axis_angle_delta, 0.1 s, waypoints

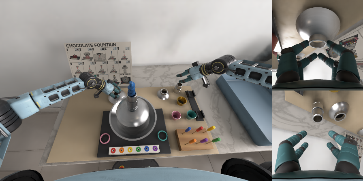R 569 -312 163, 50 29 -82, -50 87 0, 55, tips 19 -35 131, 19 36 131, -19 34 131, -19 -35 131. L 543 96 72, 29 -50 -82, 86 50 0, 40, tips 18 28 131, 19 -28 131, -19 -8 126, -19 8 125. Base. Head -3 54. Camera 128 -4 643, 59 -3 -81, -5 -100 0

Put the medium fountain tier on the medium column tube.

right position: 0.0 0.0 0.0; rotation: 0.06 0.06 1.00 0.2; gripper: 5.4; thumb: 0.0 0.0 0.0; index: 0.0 0.0 0.0; middle: 0.0 0.0 0.0
left position: -0.2 -0.1 3.2; rotation: -0.66 0.34 -0.67 0.7; gripper: 2.6; thumb: 0.0 -1.6 -0.4; index: 0.0 2.3 -0.7; middle: 0.0 0.1 0.0; ring: 0.0 -0.1 0.0
base: 0.0 0.0 0.0
head: -0.1 0.0
